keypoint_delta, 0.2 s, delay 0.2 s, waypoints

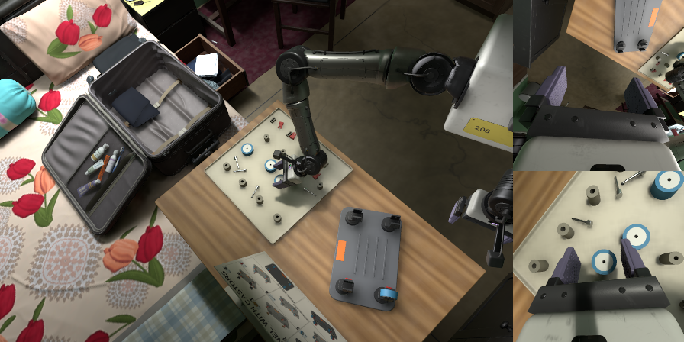R -108 1228 566, -77 64 4, 5 0 100, 66. L 364 833 237, 0 100 0, -88 0 48, 94. Base. Camera 1299, -14 89 43, 99 15 0

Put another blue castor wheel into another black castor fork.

R500510501499501501499501501 L500500500 B500500500
